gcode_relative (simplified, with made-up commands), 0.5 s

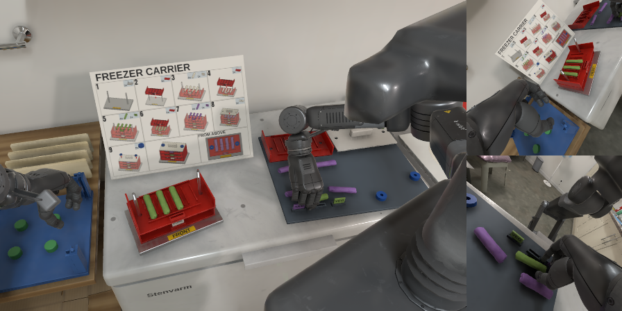R 370 -254 24, 0 0 -100, -95 31 0, 11, tips 15 28 125, 15 65 126, 6 44 74, -10 40 67, -21 39 59. L 514 281 193, 0 0 -100, -68 73 0, 31, tips 15 -24 124, 23 -70 125, 6 -70 125, -10 -40 66, -21 -39 60. Base. Camera -43 246 782, 61 -39 -69, -54 -84 0

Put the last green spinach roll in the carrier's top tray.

T1 G91 G1 X0.0 Y0.0 Z0.0 A0.0 B0.0 C0.0 S0.0
T1 M100 (thumb) 0.1 8.3 -1.7
T1 M100 (index) 0.6 -8.4 -1.7
T1 M100 (middle) 0.0 0.0 -1.6
T1 M100 (ring) 0.0 -0.1 -2.4
T2 G91 G1 X0.0 Y0.0 Z0.0 A0.0 B0.0 C0.0 S31.5
